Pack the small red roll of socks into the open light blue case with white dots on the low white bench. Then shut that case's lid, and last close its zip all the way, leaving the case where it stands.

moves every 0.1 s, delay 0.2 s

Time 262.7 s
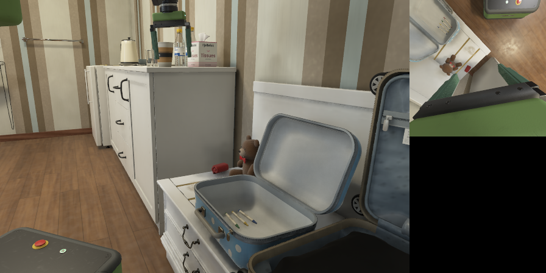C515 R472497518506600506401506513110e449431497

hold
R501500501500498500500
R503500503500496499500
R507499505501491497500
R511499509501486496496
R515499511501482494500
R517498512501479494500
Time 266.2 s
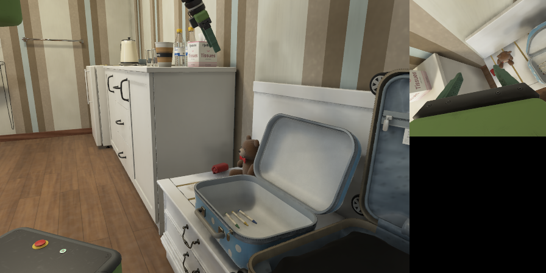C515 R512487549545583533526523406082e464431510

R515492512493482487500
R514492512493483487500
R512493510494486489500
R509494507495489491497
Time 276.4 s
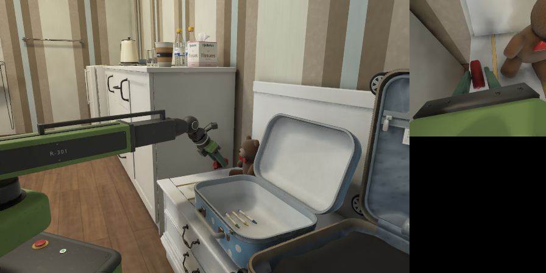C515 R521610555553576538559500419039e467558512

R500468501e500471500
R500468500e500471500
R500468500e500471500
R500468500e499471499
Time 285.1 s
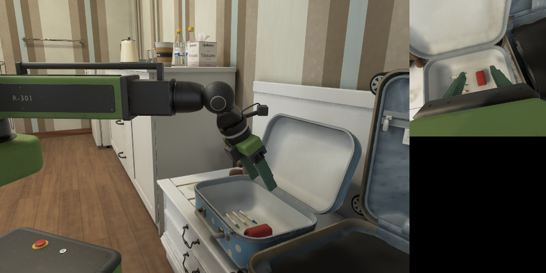C515 R539577422547586521541500409069e483521410

R500476501e504474502
R501484501e503482502
hold
R500497500
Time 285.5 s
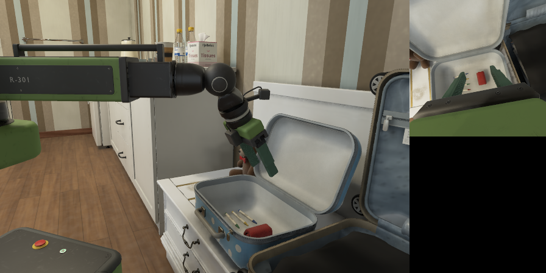C515 R539567422546587520541500409069e484509410

hold
hold
hold
R502499501502502500500
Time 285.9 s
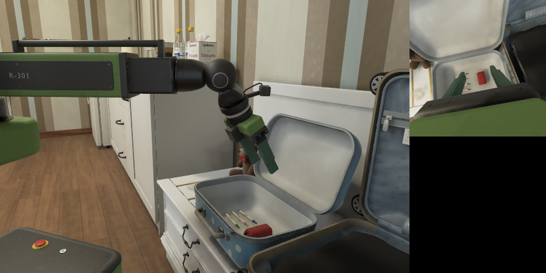C515 R539567422546587520541500409069e484509410

R505498503504504500497
R509496506509508501500
R512494509512512501500
R515492510515514502500
R516491511517515502500
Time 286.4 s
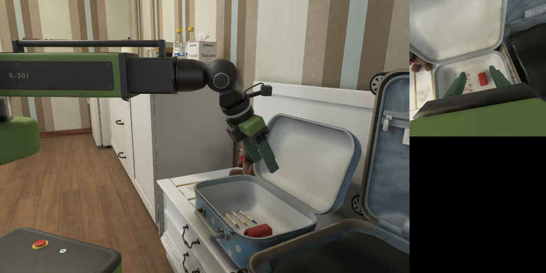C515 R541566424547585523535506407066e485509410

R517490511518516502500
R517490511518516502497
R518489511519516503500
R518489510519516503500
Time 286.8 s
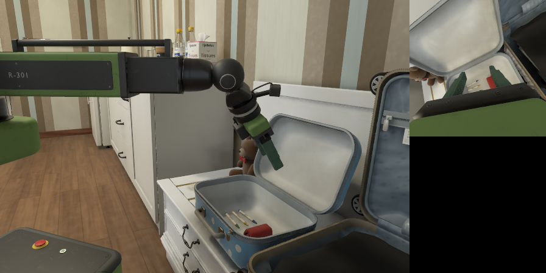C515 R547563427549582530518525405066e489508408

R518488510519516503500
R517488509519515503497
R517488508519515504500
R517487508519515504500
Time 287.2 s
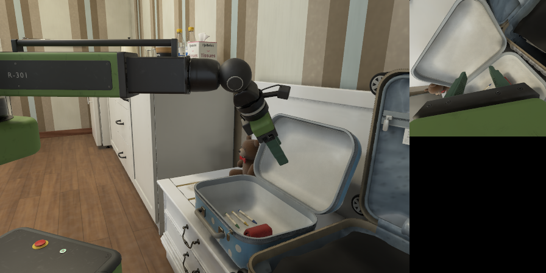C515 R553560430553576538499545411059e493509407

R517486507519515505500
R517486507519514505497
R517486506519514505500
R517485506519514506500
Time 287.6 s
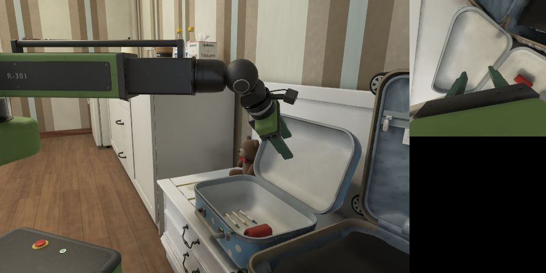C515 R558556433556570545482563424056e496509405

R517485506519513506500
R517485505519513506500
R517485504520513506500
R518485504520513506496
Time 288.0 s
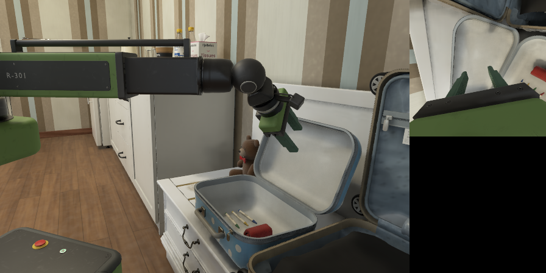C515 R564551435559563550467576444057e500509404

R520485505519512506500
R523487506517510505500
R531491510512507504500
R538496515508505504500
